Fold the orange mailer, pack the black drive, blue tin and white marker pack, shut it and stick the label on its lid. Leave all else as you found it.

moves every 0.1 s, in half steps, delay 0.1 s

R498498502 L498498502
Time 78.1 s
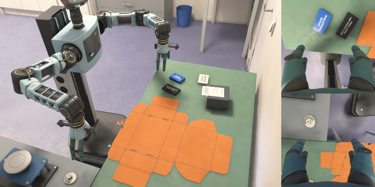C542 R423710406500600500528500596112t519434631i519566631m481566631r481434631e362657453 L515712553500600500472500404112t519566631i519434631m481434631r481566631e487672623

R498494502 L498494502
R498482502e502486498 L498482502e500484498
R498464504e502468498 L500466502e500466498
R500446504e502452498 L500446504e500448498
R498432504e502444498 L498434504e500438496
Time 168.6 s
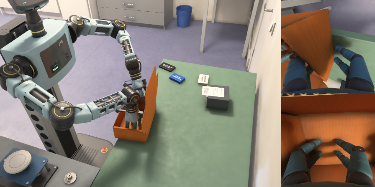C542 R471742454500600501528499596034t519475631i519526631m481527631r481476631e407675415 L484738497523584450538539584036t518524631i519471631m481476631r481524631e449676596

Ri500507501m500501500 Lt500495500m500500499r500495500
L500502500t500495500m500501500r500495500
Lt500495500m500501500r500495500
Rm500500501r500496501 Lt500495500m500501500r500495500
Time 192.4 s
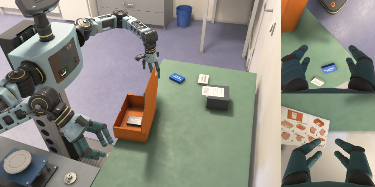C542 R456657361566571475536500593034t519475631i519525631m481525631r481475631e349647372 L499715537499600499458500591101t519559631i519442631m481442631r481558631e454661599

L661530573502454498500e551518441
L675536559500454498500e570520409
L660534545502460496500
L610524528502472496500
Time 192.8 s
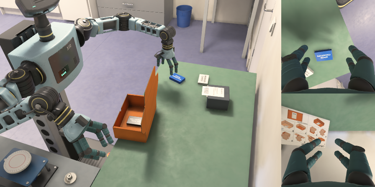C542 R456657361566571475536500593034t519475631i519525631m481525631r481475631e349647372 L524719549498600499437500578101t519559631i519442631m481442631r481558631e461663591

hold
hold
hold
hold
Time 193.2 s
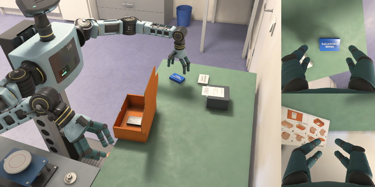C542 R456657361566571475536500593034t519475631i519525631m481525631r481475631e348647372 L538722552498600500429499570101t519559631i519442631m481442631r481558631e467664581

hold
L498530504
L493558507
L491574509
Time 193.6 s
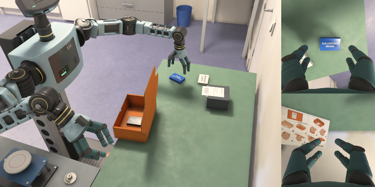C542 R456657361566571475536500593034t519475631i519525631m481525631r481475631e348647372 L538722552500600500428500570101t519559631i519442631m481442631r481558631e467665581

L493574507
L496568504
L496560502
L498550500
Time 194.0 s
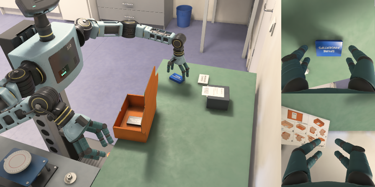C542 R456657361566571475536500593034t519475631i519525631m481525631r481475631e348647372 L537735554500600500428500570101t519559631i519442631m481442631r481558631e466669580

L498542502
L498528502
hold
hold
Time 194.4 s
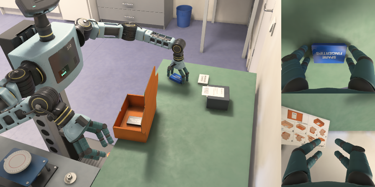C542 R456657361566571475536500593034t519475631i519525631m481525631r481475631e348647372 L537742553500600500428500570101t519559631i519442631m481442631r481558631e466672578

hold
hold
Lt500495500i500506500m500506500r500495500
hold
Lt500495500r500495500
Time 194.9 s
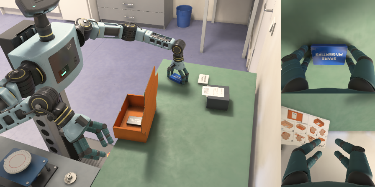C542 R456657361566571475536500593034t519475631i519525631m481525631r481475631e348647372 L537743554500600500428500570096t519556631i519444631m481444631r481557631e466672578

Lt500495500i500505500m500506500r500495500
Lt500495500i500506500m500506500r500495500
Lt500495500m500506500r500495500
Lt500495500i500506500m500506500r500495500
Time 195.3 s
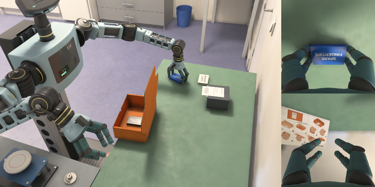C542 R456657361566571475536500593034t519475631i519525631m481525631r481475631e348647372 L537743554500600500428500570084t519550631i519450631m481451631r481551631e466672578

Lt500499500i500502500m500502500r500499500
Lt500493501i500512501m500512501r500489501
Lt500486500i500522500m500522500r500478500
Lt500481500i500529498m500529498r500471499
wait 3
L498494500
L498478500
L498458500
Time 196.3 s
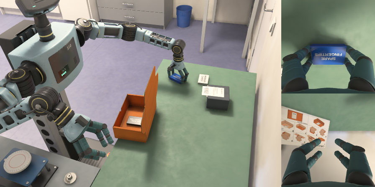C542 R456657361566571475536500593034t519475631i519525631m481525631r481475631e348647372 L537743554500600500428500570079t519548631i519453631m481453631r481548631e466672578

L498428500
L494402499
L471382487
L441378472e480456552
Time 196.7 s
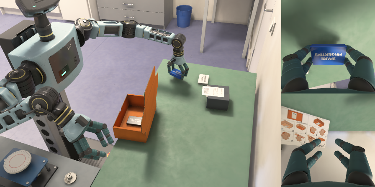C542 R456657361566571475536500593034t519475631i519525631m481525631r481475631e348647372 L537731553500600500428500570079t519548631i519453631m481453631r481548631e466669581

L408398458500496500500
L381430449500492502500
L359458443500488502500
L346478439500484504500
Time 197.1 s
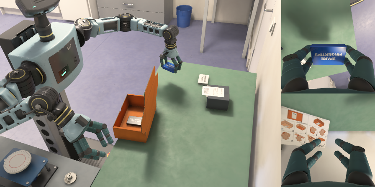C542 R456657361566571475536500593034t519475631i519525631m481525631r481475631e348647372 L523716547502600500427501568079t519548631i519453631m481453631r481548631e461663590

L344486433500482504500
L347492425498480504500
L362496413498480504500
L378498401498480504500
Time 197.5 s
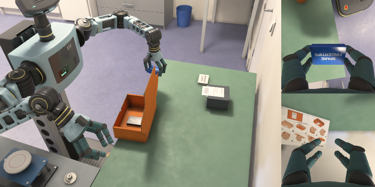C542 R456657361566571475536500593034t519475631i519525631m481525631r481475631e349647372 L500714536502600501420501561079t519548631i519453631m481453631r481548631e455661598

L394500384500482504500
L403500371500482504500e556534424
L416500360500482502500e565540398
L429500354498480500500
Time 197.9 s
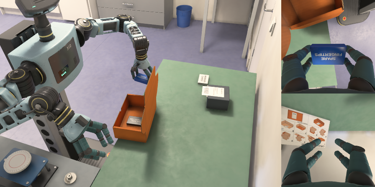C542 R456657361566571475536500593034t519475631i519525631m481525631r481475631e349647372 L485714520500600501415500553079t519548631i519453631m481453631r481548631e459665592

L440500349498480500500
L448500348498480500500
L454502346498482500500
L458504345498482500500
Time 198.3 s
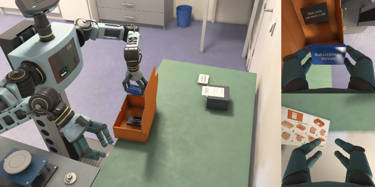C542 R456657361566571475536500593034t519475631i519525631m481525631r481475631e349647372 L474714494500600501409500542079t519548631i519453631m481453631r481548631e469671572

L464504343498482500500
L471506342498480500500
L477506341498480500500e488492344
L484508347496482498500
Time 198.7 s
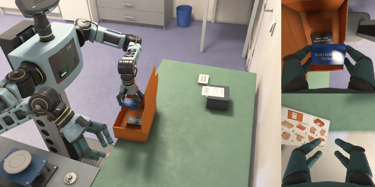C542 R456657360566571475536500593034t519475631i519525631m481525631r481475631e349647372 L469715469499600502405499532079t519548631i519453631m481453631r481548631e472675546

L490504388496488498500
L495502437
hold
hold
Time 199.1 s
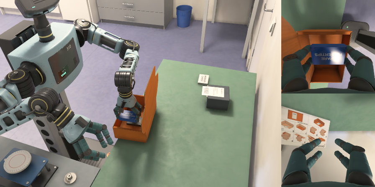C542 R456657360566571475536500593034t519475631i519525631m481525631r481475631e349647372 L467716452500600501403499526079t519548631i519453631m481453631r481548631e469673527

hold
hold
hold
hold
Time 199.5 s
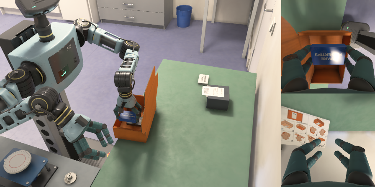C542 R456657361566571475536500593034t519475631i519525631m481525631r481475631e349647372 L467716451500600500403500526079t519548631i519453631m481453631r481548631e469673527

hold
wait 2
L512524501
L520550498
L520580500
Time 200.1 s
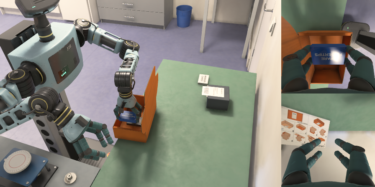C542 R456657361566571475536500593034t519475631i519525631m481525631r481475631e349647372 L467716451500600500403500526079t519548631i519453631m481453631r481548631e469673527

L514598501
L506604503
L502600502
L500580504
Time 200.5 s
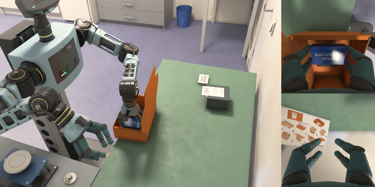C542 R456657360566571475536500593034t519475631i519525631m481525631r481475631e349647372 L470731450500600500403500526079t519548631i519453631m481453631r481548631e467678527

L498556504
L498530504
L498514502
hold
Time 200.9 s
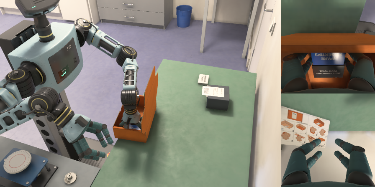C542 R456657360566571475536500593034t519475631i519525631m481525631r481475631e349647372 L470742450500600500403500526079t519548631i519453631m481453631r481548631e464682527

hold
hold
hold
L500498502
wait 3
Lt500489500i500517500m500517500r500483500
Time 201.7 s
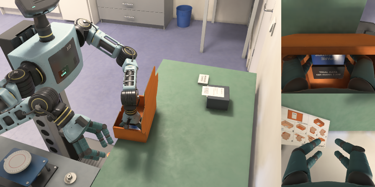C542 R456657360566571475536500593034t519475631i519525631m481525631r481475631e349647372 L470742450500600500403500526079t519548631i519453631m481453631r481548631e464682527

Lt500498500i500503500m500503500r500497500
Lt500502500i500498500m500498500r500502500
Lt500504500i500496500m500496500r500504500
Lt500508500i500492500m500491500r500508500
Lt500512500i500488500m500487500r500512500
Lt500508500i500491500m500491500r500508500
hold
